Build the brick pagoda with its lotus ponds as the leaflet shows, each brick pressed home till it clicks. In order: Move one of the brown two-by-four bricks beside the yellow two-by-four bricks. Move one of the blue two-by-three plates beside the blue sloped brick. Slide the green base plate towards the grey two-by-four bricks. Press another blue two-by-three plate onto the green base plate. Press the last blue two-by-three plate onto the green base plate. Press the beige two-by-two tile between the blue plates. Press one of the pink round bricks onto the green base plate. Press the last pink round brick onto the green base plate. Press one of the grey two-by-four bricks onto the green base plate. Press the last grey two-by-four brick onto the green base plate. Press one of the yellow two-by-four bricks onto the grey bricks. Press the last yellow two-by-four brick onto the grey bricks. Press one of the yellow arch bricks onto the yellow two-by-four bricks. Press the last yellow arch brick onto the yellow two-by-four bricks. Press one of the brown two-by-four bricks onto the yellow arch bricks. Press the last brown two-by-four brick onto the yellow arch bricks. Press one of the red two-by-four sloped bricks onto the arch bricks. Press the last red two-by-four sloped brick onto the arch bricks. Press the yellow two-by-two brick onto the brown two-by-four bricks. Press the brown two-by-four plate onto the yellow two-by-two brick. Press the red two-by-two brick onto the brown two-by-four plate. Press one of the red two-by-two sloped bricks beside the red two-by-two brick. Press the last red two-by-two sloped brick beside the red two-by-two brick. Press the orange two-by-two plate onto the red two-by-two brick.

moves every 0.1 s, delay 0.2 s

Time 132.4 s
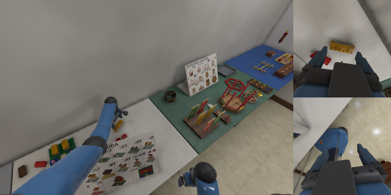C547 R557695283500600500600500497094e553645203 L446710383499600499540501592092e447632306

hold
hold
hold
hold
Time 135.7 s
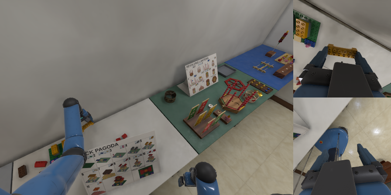C547 R557695283500600500600500497094e554645203 L393695367500600500568499574088e426638293

L454496455499510500500
L456500456499509501500
L464509463500507501500
L473517473500506500500
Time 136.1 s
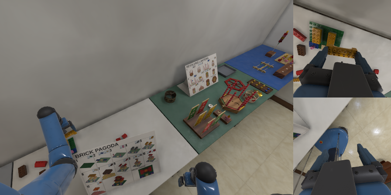C547 R557695283500600500600500497094e554645203 L371692348500600501578499562088e419641284

L485519485
L495515495
L499508500
hold
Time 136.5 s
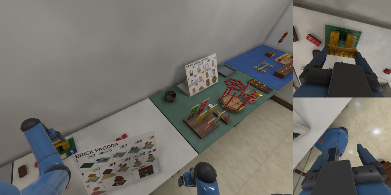C547 R557695283500600500600500497094e554645203 L359698336501600500583499555088e415642279

hold
hold
hold
hold
L501500500
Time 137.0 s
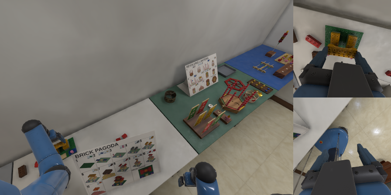C547 R557695283500600500600500497094e554645203 L358700336500600500583500555088e415642279

L501501500
hold
hold
hold
L500506500500501500500
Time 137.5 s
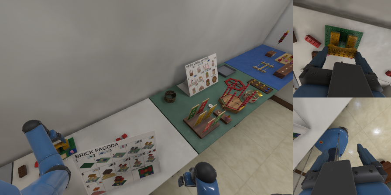C547 R557695283500600500600500497094e554645203 L359701336500600500583500555088e415642279

L500512500
L500511500
L500508500
L500509501
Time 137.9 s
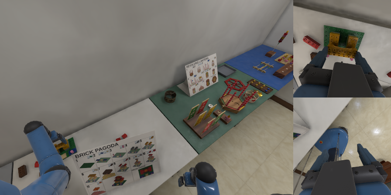C547 R557695283500600500600500497094e554645203 L359704336500600500584500555088e415642279

L500513500
L500513500
L500510500500500500500
L500505500
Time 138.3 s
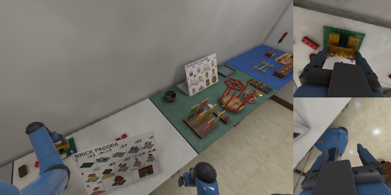C547 R556695283500600501600500497094e553645204 L358706337500600500584500555088e413641280

L500500500
L500499500
hold
hold
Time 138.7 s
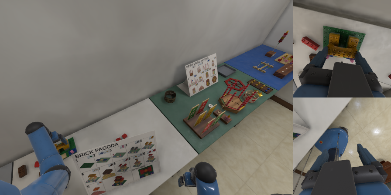C547 R557695283500600500600500497094e554645203 L359706336500600500584500555088e415642279

hold
hold
hold
L500498500
L500498500
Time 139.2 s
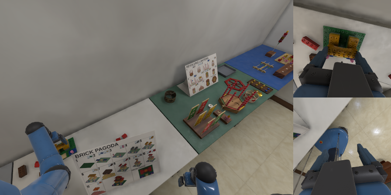C547 R557695283500600500600500497094e554645203 L359706336500600500584500555088e415642279

hold
hold
L500499500500500500510
L500499500500500500504
hold
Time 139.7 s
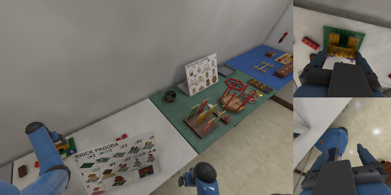C547 R557695283500600500600500497094e554645203 L359706336500600500584500555088e415642279

hold
hold
hold
L500497499
L500491498
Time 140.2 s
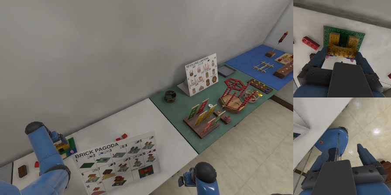C547 R557695283500600500600500497094e554645203 L358705336500600500584500555092e414642279

L501490489
L502494474
L503500465
L503504463
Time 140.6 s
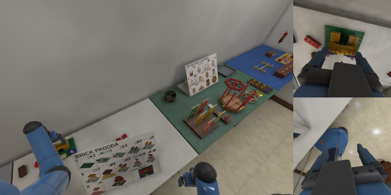C547 R557695283500600500600500497094e554645203 L359702334500600500584500555092e415643277

L503505469
L502504479
L501502489
hold
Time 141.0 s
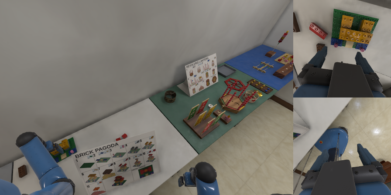C547 R557695283500600500600500497094e554645203 L360703319500600500584500554092e421648268

hold
hold
L500500500
hold
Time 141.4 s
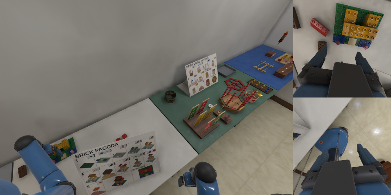C547 R557695283500600500600500497094e554645203 L360704316500600500584500554092e422649266

L500501500
hold
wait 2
B496501504
B487505516
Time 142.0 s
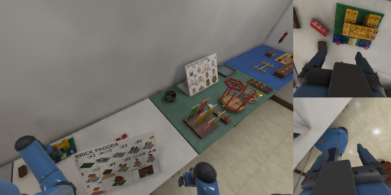C547 R557695283500600500600500497094e554645203 L360704316500600500584500555092e422649266

B478509528
B476510530
B483506520
hold
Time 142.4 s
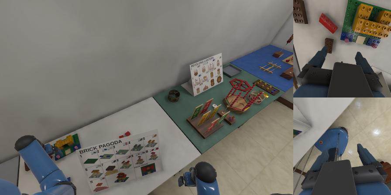C547 R556695282500600500600500497094e553645201 L359704315499600499584501555092e421649264

hold
hold
hold
hold
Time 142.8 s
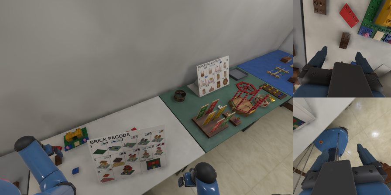C546 R557694284500600501600500497094e555645205 L361704317500600501584499555092e423649268

hold
hold
hold
hold
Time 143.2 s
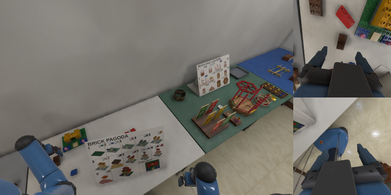C547 R557695283500600500600500497094e554645203 L360704316500600500584500555092e423649266

hold
L502500492500499500500
L503501481500498500500
L507502466500496500500
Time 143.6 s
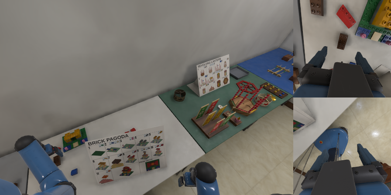C547 R557695282500600500600500497094e553645203 L360704316500600500584500555092e422649265

L511503454500495500500
L514503445500494500500
L514503442500494500500
L514504441500494500500
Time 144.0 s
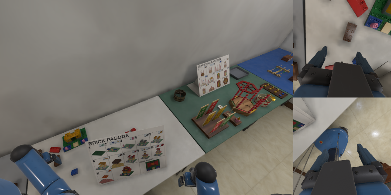C547 R557695283500600500600500497094e554645203 L363705302500600500581500559092e430652258

L514505440499493500500
L513504440499493500500
L513504440499494500500
L513504441499494500500
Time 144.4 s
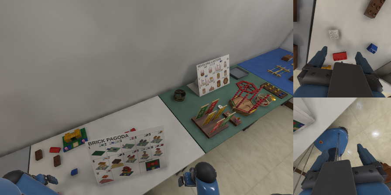C547 R557695283500600500600500497094e554645203 L369707276500600501574500567092e444655247

L513504443499494500500
L511504452499494500500
L509504462499495500500
L506506474
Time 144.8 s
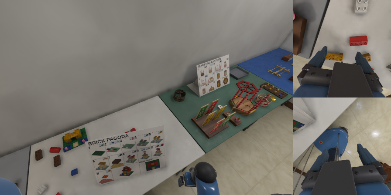C547 R557695283500600500600500497094e554645203 L375709250500600501568500574092e455655245

L502506486499499500500
L500504494
hold
L500500500
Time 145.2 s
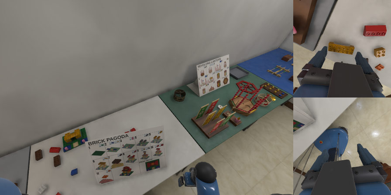C547 R557695283500600500600500497094e554645203 L378711238500600500564500577092e458654246

hold
L500501500
L500507500
L500513499
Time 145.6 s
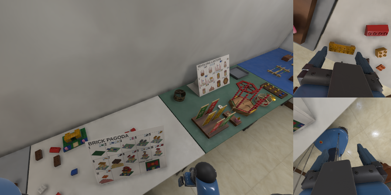C547 R557695283500600500600500497094e554645203 L378711238500600500564500577092e458654246

L501514499
L500511500
L500506500
L500502500
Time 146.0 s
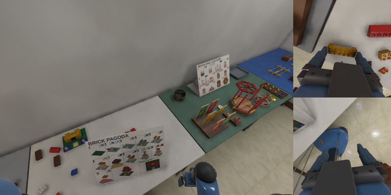C547 R557695283500600500600500497094e554645203 L378716237500600500564500577092e458654246

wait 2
L500501500500500500460
L500501500500500500460
L500501500500500500460
hold
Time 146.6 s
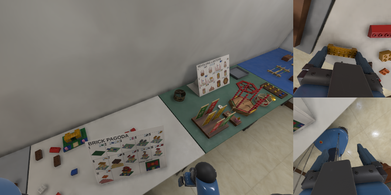C547 R557695283500600500600500497094e554645203 L378717237500600500564500577092e457654246

L500502500500500500460
L500502500500500500490
L500497501500500500490
L500488503500500500490
L498480515500501500500
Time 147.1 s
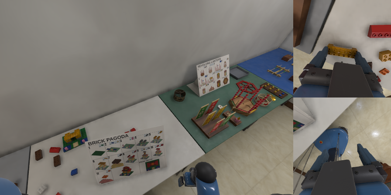C547 R557695283500600500600500497094e554645203 L378717237500600500564500577088e457654246

L497477536500503500500
L496480553500505500500
L495486562500505500500
L493491566501505500500
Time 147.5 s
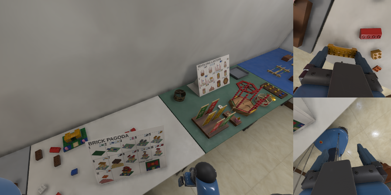C547 R557695283500600500600500497094e554645203 L378710245500600500566500576088e457654245

L493493566501506499500
L494493566501506499500
L494492567501506500500
L494492567501506500500
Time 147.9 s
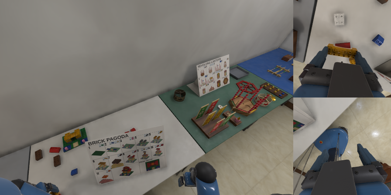C547 R557695283500600500600500497094e554645203 L375705273500600499572501570088e449655245

L494492567501505500500
L494492567501505500500
L493492567501506500500
L493492568501506500500
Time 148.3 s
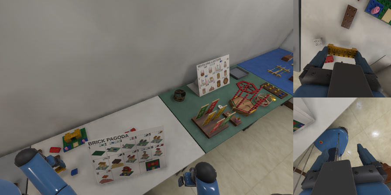C547 R557695283500600500600500497094e554645203 L373702303500600499577501563088e435654255

L494492567501506500500
L494492566501506500500
L493492566501505500500
L494495561501505500500
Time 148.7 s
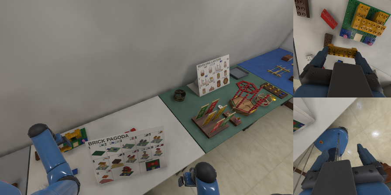C547 R557695283500600500600500497094e554645203 L370699332500600499583500556088e423647273

L495500552501504500500
L496505537501503500500
L497509519
L499509506
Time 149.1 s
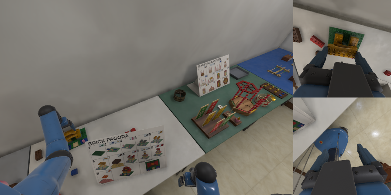C547 R557695283500600500600500497094e554645203 L368697358500600499587500550088e414633293

hold
L499500500
hold
hold
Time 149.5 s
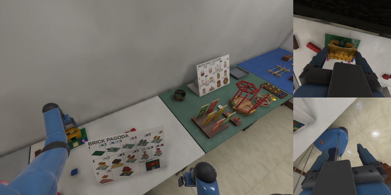C547 R557695283500600500600500497094e554645203 L368700364500600500587500549088e412629298

L500500500
hold
L501504500
L502507499500501500500
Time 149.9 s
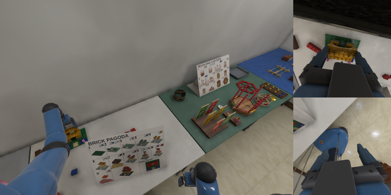C547 R557695283500600500600500497094e554645203 L368700364500600500587500549088e412629298

L501508498
L501508498
L501507499
L500506500
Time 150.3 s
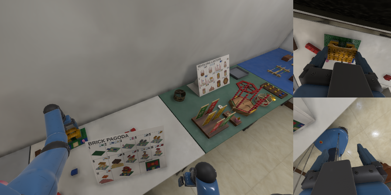C547 R557695283500600500600500497094e554645203 L368703363500600500588500548088e412629298

L500509500
L500513500
L500513500
L500511500
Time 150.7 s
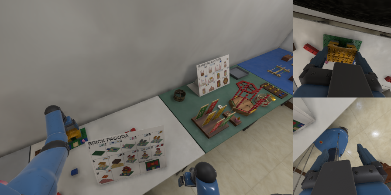C547 R557695283500600500600500497094e554645203 L368706364500600500588500548088e411628299

L500506500
L500501499
L500499499
hold
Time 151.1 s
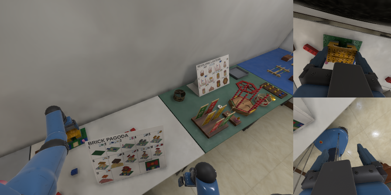C547 R557695283500600500600500497094e553645204 L367706364500600500588500548088e410627300

L501499499
hold
hold
hold
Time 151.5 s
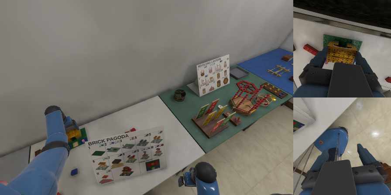C547 R557695283500600500600500497094e554645203 L368706363500600500588500548088e412628298

hold
L499499500
hold
L500499500
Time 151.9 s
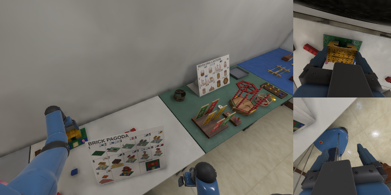C547 R557695283500600500600500497094e554645203 L368706363500600500588500548088e412628298

hold
hold
L500499500500500500510
L500499500500500500504
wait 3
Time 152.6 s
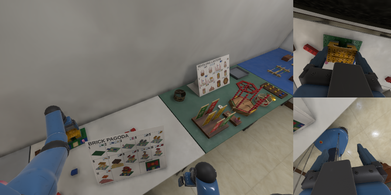C547 R557695283500600500600500497094e554645203 L368706363500600500588500548088e411628299

hold
L501496500499499500500
L502489500499498500500
L507486502500490500500
